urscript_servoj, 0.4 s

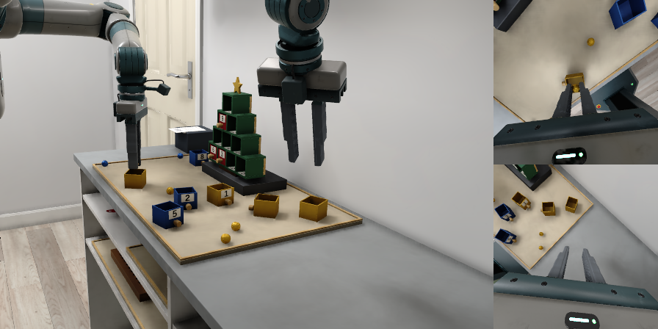R joints -29 138 -8 113 -31 20 -40, 562 -439 207, 31 22 -93, 58 -82 0, 34. L joints 92 30 -111 130 -103 74 71, 426 103 73, 0 0 -100, -52 -86 0, 19. Torso joints 699. Base. Camera 85 -1043 395, 49 83 -26, 86 -50 3
servoj([-0.5020, 2.4146, -0.1428, 1.9766, -0.5403, 0.3456, -0.6941]) # right
rq_move(187) # right
servoj([1.5976, 0.5176, -1.9332, 2.2742, -1.7900, 1.2929, 1.2395]) # left
rq_move(217) # left
set_torso([0.699])
set_base([0.000, 0.000, 0.0000])

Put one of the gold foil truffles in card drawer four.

servoj([1.5506, 0.5088, -1.9540, 2.2410, -1.8404, 1.2797, 1.2410]) # left
rq_move(224) # left
set_base([0.000, 0.000, 0.0001])
